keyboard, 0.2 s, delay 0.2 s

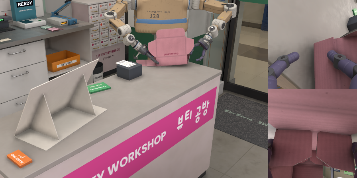R 158 746 2135, 80 60 1, -4 3 100, 126, tips 0 -72 146, 0 76 145. L 417 712 2108, -60 59 -54, -70 -71 0, 49, tips 0 35 146, 0 -31 147. Base. Camera 775, 0 41 91, 100 0 0

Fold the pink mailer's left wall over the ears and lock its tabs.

R> x4 thumb 0 -1 0 L> a14 r1 s1 k1 q1 z4 thumb 0 -1 1
